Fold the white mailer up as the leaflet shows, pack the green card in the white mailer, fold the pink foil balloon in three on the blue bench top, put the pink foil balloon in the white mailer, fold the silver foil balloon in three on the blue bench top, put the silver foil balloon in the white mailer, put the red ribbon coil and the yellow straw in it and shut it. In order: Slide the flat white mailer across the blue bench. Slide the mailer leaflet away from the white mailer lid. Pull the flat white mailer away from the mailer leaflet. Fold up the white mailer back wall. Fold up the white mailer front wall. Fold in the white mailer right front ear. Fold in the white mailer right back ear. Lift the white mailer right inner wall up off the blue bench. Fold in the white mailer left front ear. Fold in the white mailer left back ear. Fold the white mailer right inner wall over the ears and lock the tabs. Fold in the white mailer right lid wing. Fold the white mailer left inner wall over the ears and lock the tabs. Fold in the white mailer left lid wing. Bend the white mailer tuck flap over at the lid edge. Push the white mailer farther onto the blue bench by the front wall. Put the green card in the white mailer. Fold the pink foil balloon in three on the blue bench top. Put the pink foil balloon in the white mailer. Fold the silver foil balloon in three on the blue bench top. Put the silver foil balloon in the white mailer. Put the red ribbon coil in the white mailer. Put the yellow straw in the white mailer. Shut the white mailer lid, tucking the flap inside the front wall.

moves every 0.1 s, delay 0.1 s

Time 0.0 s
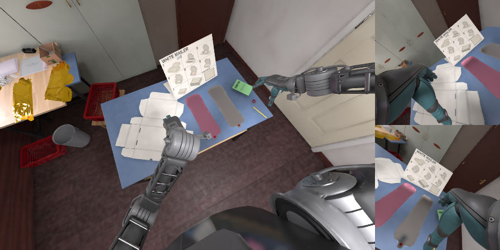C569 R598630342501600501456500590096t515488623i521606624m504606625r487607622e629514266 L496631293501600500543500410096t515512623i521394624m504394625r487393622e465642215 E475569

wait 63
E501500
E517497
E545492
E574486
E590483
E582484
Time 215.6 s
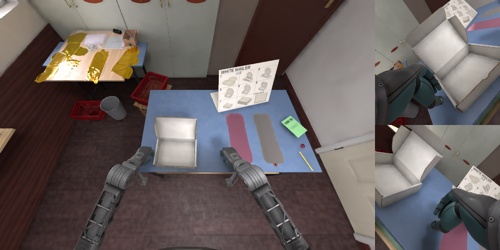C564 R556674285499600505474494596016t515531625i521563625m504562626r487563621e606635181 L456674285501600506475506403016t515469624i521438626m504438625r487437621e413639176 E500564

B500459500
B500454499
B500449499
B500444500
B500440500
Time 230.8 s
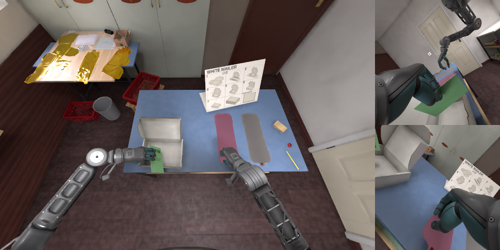C564 R556674285499600505474494596016t515531625i521563625m504562626r487563621e610635181 L462660281549587509414550485000t515460623i520448625m504447623r488450621e387621195 E500564

B499546500
B500540500
B500535500
B500529500
B500524500
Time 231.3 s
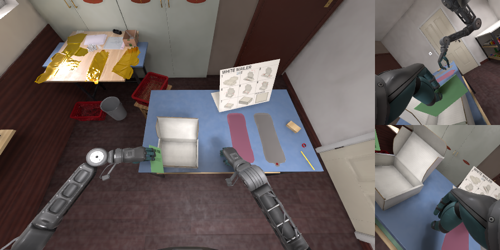C564 R556674285499600506474494596016t515531625i521563625m504562626r487563621e609635181 L462660281549587509414550485000t515460623i520448625m504447623r488450621e385621194 E500564

B500518500
B500512500
hold
hold
hold
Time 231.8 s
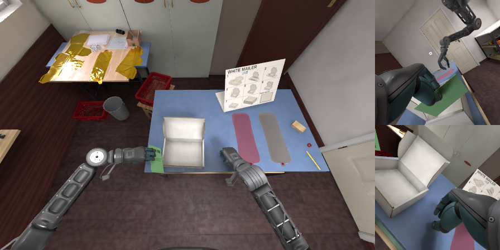C564 R555674285499600505474494596016t515531625i521563625m504562626r487563621e608635181 L462660281549587509414550485000t515460623i520448625m504447623r488450621e384621194 E500564

hold
hold
hold
hold
L521503507500503498500
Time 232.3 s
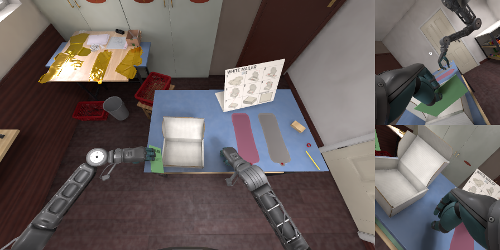C564 R556674285499600505474494596016t515531625i521563625m504562626r487563621e608635181 L462660281549587509415550485000t515460623i520448625m504447623r488450621e384621194 E500564

L542506513500506496500
L553506517500508495500
L552506516500508496500
L550507515500508496500
L550507515501507496500
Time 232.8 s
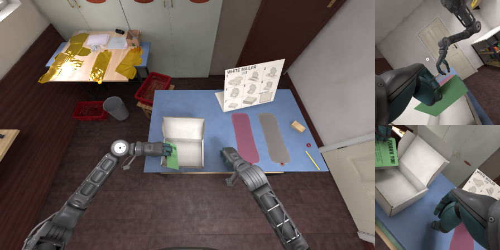C564 R556674285499600505474494596016t515531625i521563625m504562626r487563621e607635181 L485663288555583502417555495000t515460623i520448625m504447623r488450621e395632208 E500564

L551506516501507495500
L549507515500507495500
L536512511500506497500
L522518507500503498500
L509524503500501499500
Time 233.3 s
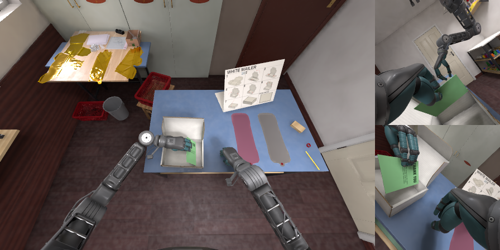C564 R556674285499600506474494596016t515531625i521563625m504562626r487563621e607636181 L508668295561579496421561505000t515460623i520448625m504447623r488450621e414641225 E500564

L502527500
L499527500
L498527500
L497526500
L495524500
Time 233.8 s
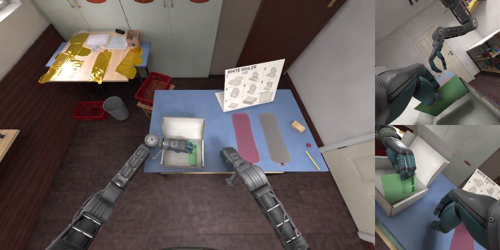C564 R556674285499600505474494596016t515531625i521563625m504562626r487563621e607635181 L510682295562579495422562506000t515460623i520448625m504447623r488450621e420643225 E500564

L492520501
L489518501
L489516500r500501500
L490515500
L492515500
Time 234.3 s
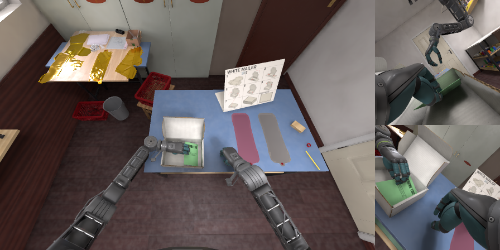C564 R556674285499600505474494596016t515531625i521563625m504562626r487563621e608635181 L505692295562578495422562506000t515461623i520448624m504447623r487450621e422644225 E500564

L493514500
L495510500
Lt501485495i500509496m500501500r500501500
L499502499
hold
L499500500500500500500
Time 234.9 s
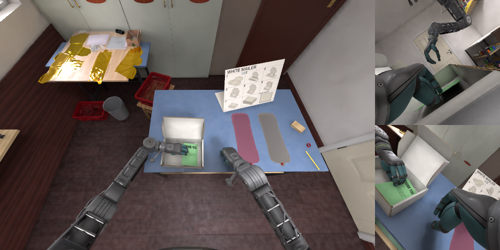C564 R556674285499600505474494596016t515531625i521563625m504562626r487563621e607635181 L503697296563578496422563506003t515465624i521448624m504446623r487449621e423644226 E500564

hold
hold
hold
Lt501487496i499508497m500502499
Lt500495499i500503499m500501500r500501500
Lt500501500i500499500m500499500r500499500
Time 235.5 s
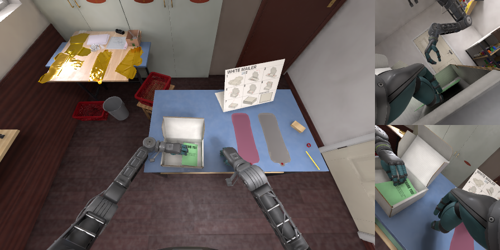C564 R556674285499600505474494596016t515531625i521563625m504562626r487563621e607635181 L503696296563577496423564506002t515464624i521448625m504446624r487449622e423644226 E500564

Lt500503500i500497500m500497500r500497500
Lt500504499i500496500m500495500r500496500
Lm500496500r500496500
Li500498500
Lt500500501i500496500m500498501r500492500
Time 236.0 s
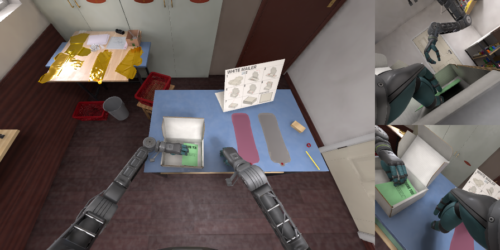C564 R556674285499600505474494596016t515531625i521563625m504562626r487563621e607635181 L502697296562578496422563506011t515469624i521444625m504442624r487445621e423644226 E500564

Li500496500m500498501
Lt500499500m500498501
Li500498501m500498501
hold
Li500499501
L495501500500500501500
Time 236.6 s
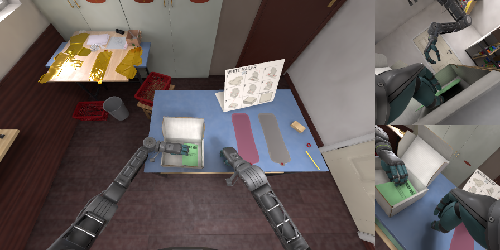C564 R556674285499600505474494596016t515531625i521563625m504562626r487563621e607635181 L502697296563578496422563506015t515468624i521439625m504439625r487437622e423644226 E500564

L488501499
L482501500499500501500
L481499500
L488483501500500500500
L496464500
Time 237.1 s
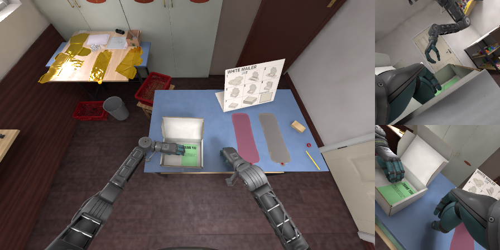C564 R556674285499600505474494596016t515531625i521563625m504562626r487563621e608635181 L495696295561579495421562505015t515468624i521438626m504438625r487437622e420643225 E500564

L500453500
L500451500
L494461499499498504500
L486474497499495508500
L478486495499492511500e471487489
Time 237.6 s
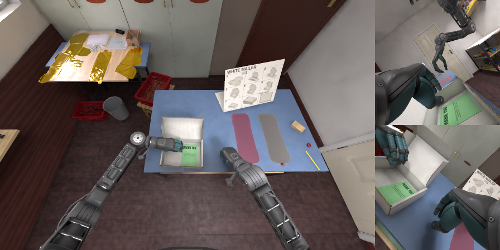C564 R556674285499600505474494596016t515531625i521563625m504562626r487563621e607635181 L493674295558582496418558504015t515468624i521438626m504438625r487437622e410640222 E500564

L474494494498491513500e469484488
L473498494498491514500
L473499494498491515500
L472499494498490515500
L472499495499490515500
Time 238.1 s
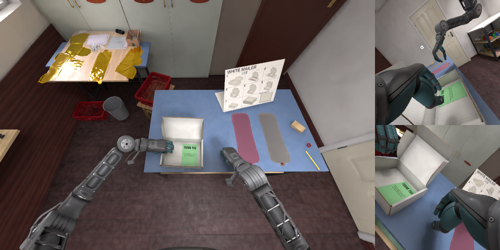C564 R556674285499600505474494596016t515531625i521563625m504562626r487563621e607635181 L478672292535594501407535487015t515468624i521438626m504438625r487437622e395632216 E500564

L473499495499490515500
L474499495498490515500
L477499495498489512500
L481500496498488510500
L486501496499486507500
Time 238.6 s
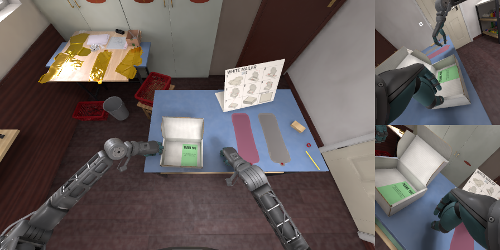C564 R556674285499600505474494596016t515531625i521563625m504562626r487563621e608635181 L464672289510599503406511468015t515468624i521438626m504438625r487437622e384623211 E500564

L491501497499484504500
L494501496500483501500
L496501496500482500500
L496502497500482500500
L497502498500482500500
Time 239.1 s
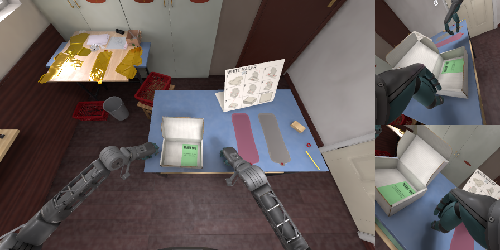C564 R556674285499600505474494596016t515531625i521563625m504562626r487563621e608635181 L459672288504600503420505440015t515468624i521438626m504438625r487437622e382620203 E500564

L498502497500482500500
L497502497500482500500e515514478
L497502497500482500500
L497502497500482500500
L496502497500482500500
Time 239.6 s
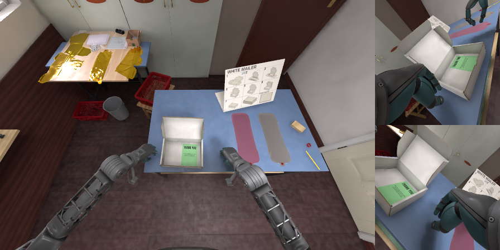C564 R556674285499600505474494596016t515531625i521563625m504562626r487563621e608635181 L458673286503600504444505417015t515468624i521438626m504438625r487437622e388626193 E500564

L496502497500482501500
L497502497500482501500
L497501497500482500500
L498501498500488500500
hold
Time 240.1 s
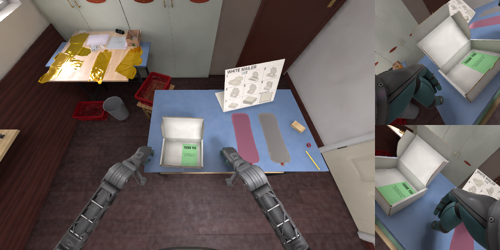C564 R556674285499600505474494596016t515531625i521563625m504562626r487563621e607635181 L456674285502600505474505404015t515468624i521438626m504438625r487437622e400633182 E500564

hold
L499500500500500500500
B500497500
B500491500
B500483500
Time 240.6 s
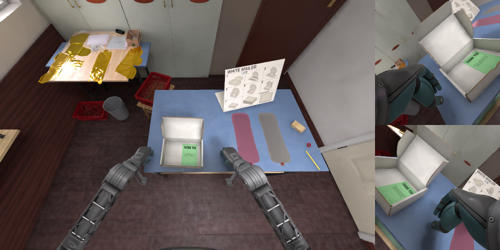C564 R555674285499600505474494596016t515531625i521563625m504562626r487563621e607635181 L455674285501600505476505403015t515468624i521438626m504438625r487437622e402634181 E500564

L503500500 B500475500
B500468500
B500462500
B501455500
B501449500
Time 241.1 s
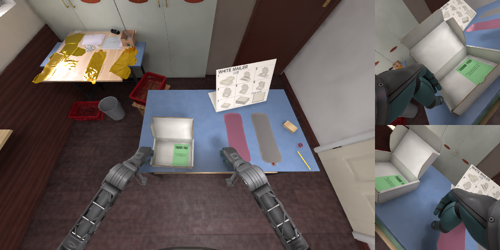C564 R555674285499600505474494596016t515531625i521563625m504562626r487563621e605635181 L455674285501600505476505403015t515468624i521438626m504438625r487437622e400634181 E500564

B500444500
B500440500
B500436500
B500432500
B501429500
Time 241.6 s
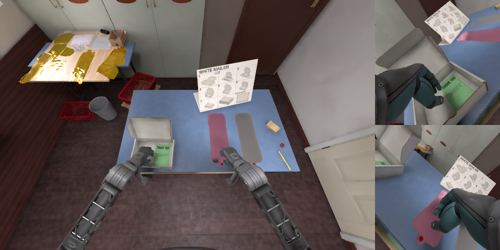C564 R555674285499600506474494596016t515531625i521563625m504562626r487563621e604635181 L455674285502600505476505403015t515468624i521438626m504438625r487437622e399634181 E500564

B501428500
B500428500
B500428501
B500429501
B500430500
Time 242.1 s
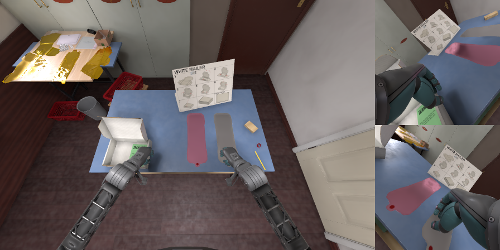C565 R556674285499600505474494596016t515531625i521563625m504562626r487563621e604635181 L455674285502600505476505403015t515468624i521438626m504438625r487437622e398634181 E500564

B501432500
B501436500
B500440500
B500445500
B500450500
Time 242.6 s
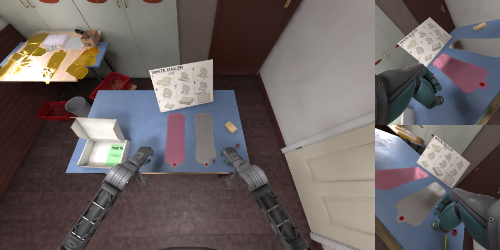C564 R556674285499600505474494596016t515531625i521563625m504562626r487563621e604635181 L456674285502600505476505403015t515468624i521438626m504438625r487437622e399634181 E500564

B500456500
B500462500
B500469500
B500476500
B500484500
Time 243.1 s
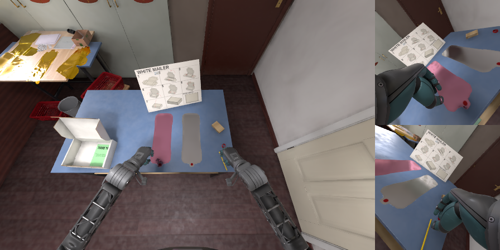C564 R556674285499600505474494596016t515531625i521563625m504562626r487563621e606635181 L456674285502600505476505403015t515468624i521438626m504438625r487437622e401634181 E500564

B500492500
hold
hold
hold
hold
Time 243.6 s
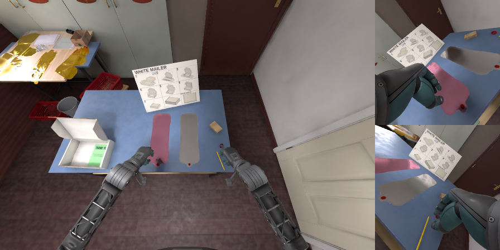C564 R555674285499600505474494596016t515531625i521563625m504562626r487563621e608635181 L455674285501600505476505403015t515468624i521438626m504438625r487437622e402634181 E500564

hold
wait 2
Lt500505501i500493501m500503498r501501500
Lt500518503i499479503m501514486r501511492
Lt500530502i496465500m502518468r502520475
Lt500535499i495464497m502512459r502522456
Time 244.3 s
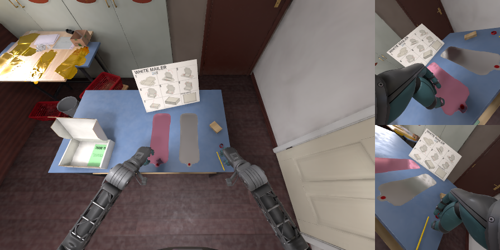C564 R556674285499600505474494596016t515531625i521563625m504562626r487563621e607635181 L455674285502600505476505403027t515478626i520425628m505448617r488444617e402634181 E500564

Lt500528496i495476495m501504468r502511456
Lm500501483r501502471
Lm500502493r500500490
Lm500500495r500499496
hold
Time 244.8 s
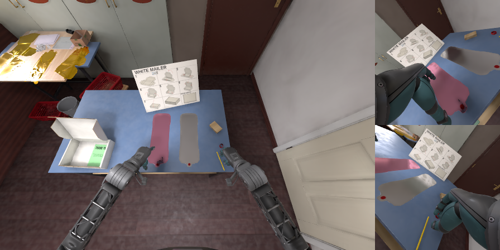C564 R556674285499600505474494596016t515531625i521563625m504562626r487563621e608635181 L455674285502600505476505403070t515511623i515395624m506458577r490461569e402634181 E500564

Lr500499498
hold
Rt502501500i501502501m500501500
Rt523506499i501515502m500511503r500503501
Rt543527487i503550494m500538505r499517503
Rt548545472i505569479m500565495r497552497
Rt528556458i505563470m501571480r496565486
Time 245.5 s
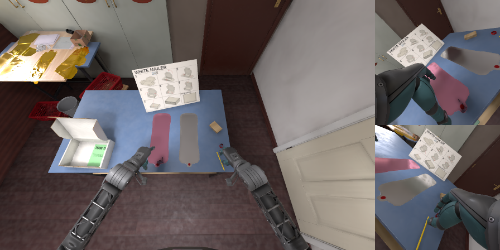C564 R556674285499600505474494596025t537538624i522581627m504575629r487568623e608635181 L455674285502600505476505403071t515512623i515394624m506456574r490460566e402634181 E500564

Rt501550459i503534477m501548478r497558477
Rt488533473m501523484
Rt488515488i500504496m500510491
Rm500508492r499507493
Rt497501501
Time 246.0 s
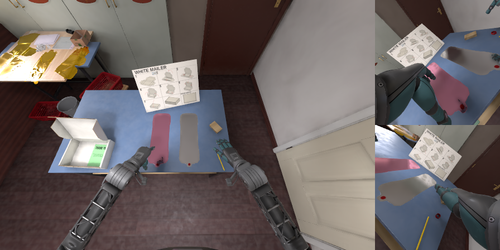C564 R556674285499600505474494596027t559603574i527642599m505648608r483640603e607635181 L455674285502600505476505403071t515512623i515394624m506456574r490460566e402634181 E500564

Ri500501498
Ri500501498
R496501502500497500500i500501499 L500500499t500485502i500514502
R486503506500491500500i500499501 L501501497500498500500t500483502i500517502
R477504510500485500500 L502502495500496500500t500491502i500510502
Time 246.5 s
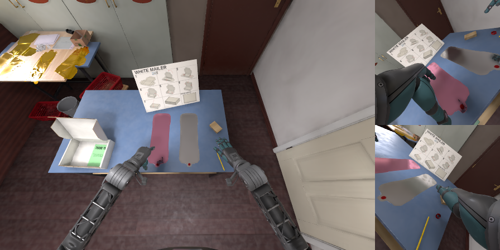C564 R555674286499600505472494596030t556604575i527645595m504653602r482645598e608636181 L455674284502600505476505403067t515509623i515397624m506456574r490460566e402634181 E500564

R473505512500482500500i500499501 L503502495500496500500t500494501i500505501m500500499r500500499
R473505512500482501500 L503502494500496500500t500498499i500502499m501500500
R473505512500483501500 L502502494500496500500t500500499i500500499m500500501
R473504511501483501500 L502502494500496500500t500500499i500500499m500500501
R473504511501482501500 L502502494500496500500t500497500i500503500
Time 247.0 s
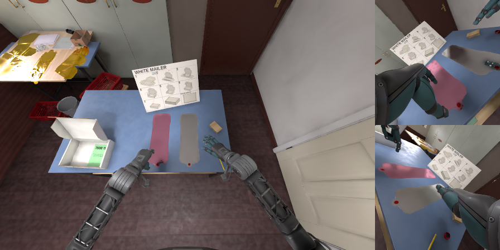C564 R542677291497600505445495583030t556604575i527644597m504653602r482645598e610638197 L457675282501600505483505402047t515496625i515411626m506456574r490460566e406635177 E500564

R473505511500482500500 L503502494500496500500t501490500i501511500m500500497r500500498
R473505512500483500500 L503502494500496500500t500498500i500502500m500500499r500500501
R473505512500483501500 L502502494500496500500i500498500r500500501
R473505511500482501500 L502502494500496500500t500504500m500500501
R473505511500482501500 L503502494500496500500m500500501
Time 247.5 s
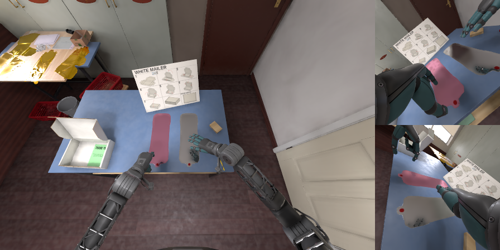C564 R527680297495600504421494561030t556604575i527644597m504653602r482645598e608639214 L458676278501600505490505401042t515492625i515414626m506456573r490460566e411635172 E500564

R473504512500483501500 L503502494500496500500t500501500i500499500
R473504512500483500500e481502529 L502502494500496500500
R473505511500483500500 L502502494500496500500
R473505511500483501500 L502502494500497501500
R474505511501482501500 L503502494500497500500
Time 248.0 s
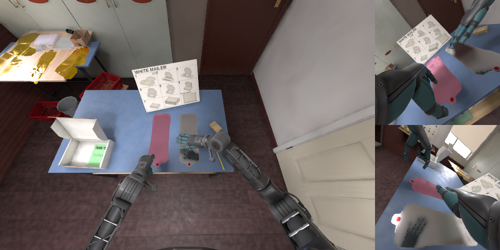C564 R513682303494600502405494532030t556604575i527644597m504653602r482645598e599640231 L459677275501600505498505400045t515495625i515412626m506456574r490460566e416635168 E500564

R478504509501485500500 L503502495500497500500
R487502505500492500500 L501501498500498500500
hold
hold
hold
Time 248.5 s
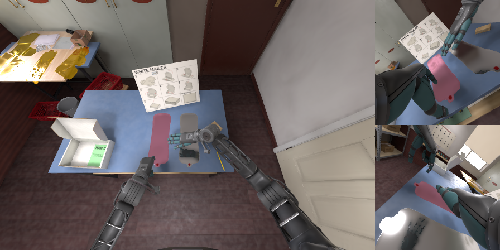C564 R504684307493600501401493512030t556604575i527644597m504653602r482645598e591638241 L460678274500600505502505400045t515495625i515412626m506456574r490460566e419635166 E500564

hold
hold
R500499502
R500499503 L499500499
hold
hold
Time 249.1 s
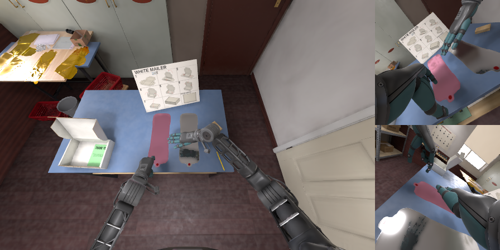C564 R504684308493600501401493512030t556604575i527644597m504653602r482645598e591638241 L460678273500600505502505400045t515495625i515412626m506456574r490460566e419635165 E500564

hold
Le496499502
Le482497509
R500500500 L500499501e470495517
Le466494521
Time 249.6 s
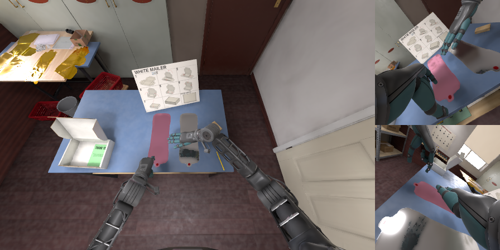C564 R504684308493600501401493512030t556604575i527644597m504653602r482645598e591638241 L460678273500600505502505400045t515495625i515412626m506456574r490460566e415634167 E500564

Le467492522
Le469491523
Le471490524
L500500500500500500500e472489525
Le474488525
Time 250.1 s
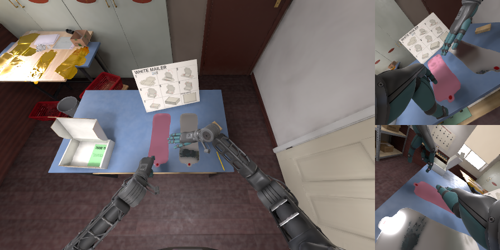C564 R504684308493600501401493512030t556604575i527644597m504653602r482645598e591638241 L460678273500600505502505400045t515495625i515412626m506456574r490460566e398630179 E500564

R494508507500500502500 L499503496505500500500e481487510
R486521517500500504500 L499506490511500500500e490486487
R479529522501500506500 L499508483515500500500e497486472
R477532523501500506500 L499508483517500500500
R482532520501500505500 L499509483518500500500
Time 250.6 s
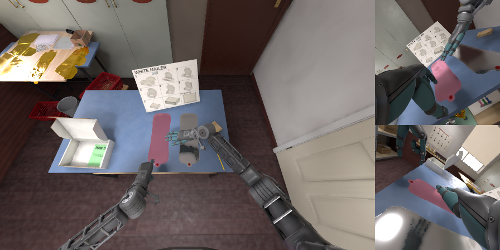C564 R497693315487599501402487512030t556604575i527644597m504653602r482645598e584639244 L459680269499598522502522402045t515495625i515412626m506456574r490460566e390623179 E500564

R489531513501500503500 L499509484518501500500e505489474
R496532505 L500510483518501500500e504491481
R499532501 L499510484517500500500e506495485
R501526500 L499512486517500500500
R502518500 L500514487518500501500
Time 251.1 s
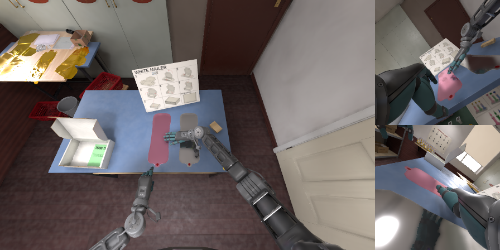C564 R493710320483599502402483512030t556604575i527644597m504653602r482645598e571638248 L459685262499586551502551414045t515495625i515412626m506456574r490460566e393618166 E500564

R502509494 L500517489518500500500
R502505483 L500519490518501500500
R502503473m500497503 L500521491517501500500
R501503470m500496504r501499501 L501522492516500500500
R502503472m500496505 L501521499514500500500
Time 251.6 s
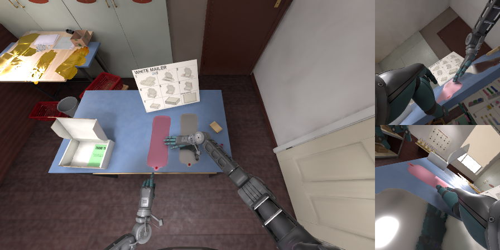C564 R493713313482598503402482512031t556604575i527644596m504656599r482646597e573640243 L459694257499565576501576435045t515495625i515412626m506456574r490460566e398624167 E500564

R502502473m501495506 L501518509511500500500
R501502472i500499501 L500516517508500500500
R501502471m501494506r501499501 L500515522506500500500
R501503478m501494507r501499501 L499511518504500500500
R501503489
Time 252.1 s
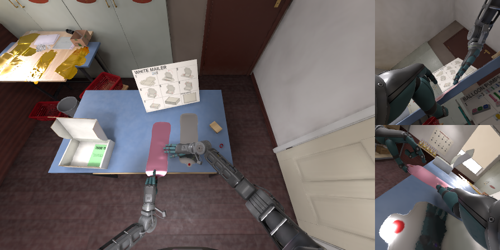C564 R493713299482598503403481512030t556604575i527643597m504655600r482645597e580644233 L459703264499550587501587450045t515495625i515412626m506456574r490460566e407634175 E500564

L499501501
Rm502494507
R501503497m502493508
Rr499500500
hold
Rm502492508 L501500498
Rm502492509
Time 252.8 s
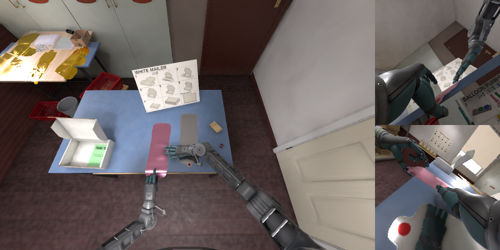C564 R493713298481598503403481512030t556604575i526643597m504655600r482645598e581645231 L459703266499550587501587450045t515495625i515412626m506456574r490460566e408636176 E500564

hold
hold
Rm503492509 Lt500496500i500504500
Rm503491509
Lt500496500i500504500
Lt500496500i500505500
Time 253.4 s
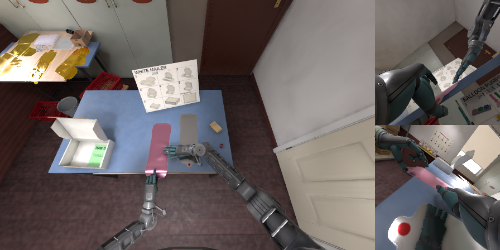C564 R493713298481598503403481512030t556604575i526643597m504654601r482645598e581645231 L459703265499550587501587450041t515492625i515415626m506456574r490460566e408635176 E500564

Rm502491509
Lt500497500i500505500
Lt500497500i500505500
Lt500497500i500505500
Lt500497500i500505500
